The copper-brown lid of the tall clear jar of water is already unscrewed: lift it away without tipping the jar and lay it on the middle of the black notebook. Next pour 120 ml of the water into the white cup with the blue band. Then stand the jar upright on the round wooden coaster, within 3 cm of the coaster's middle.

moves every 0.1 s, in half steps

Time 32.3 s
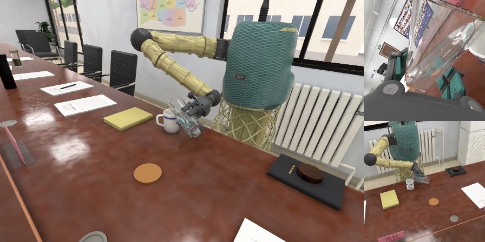C526 R505582428440512421480593530070e446515519

R502490501487500491500
R502488501490500493500
R502490501492500494500
R500492500491500496500
R500492500491500496500
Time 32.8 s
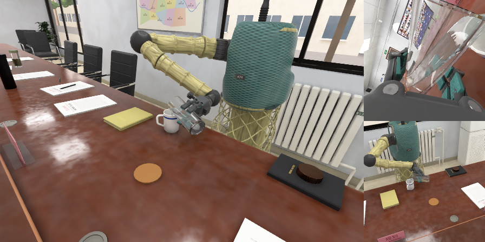C526 R505580428441508420486597521070e445518521

R500492500493500496500
R502492501495500497500
R501494503495500497500
hold
R500496500498500499500
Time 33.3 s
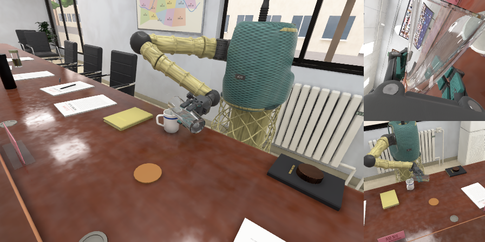C526 R505579428441507420488598517070e445519522

R500496500499500497500
hold
hold
hold
hold
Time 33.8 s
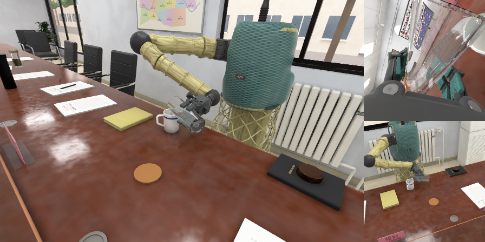C526 R505579428441507420489598516070e444519523

hold
hold
hold
hold
hold
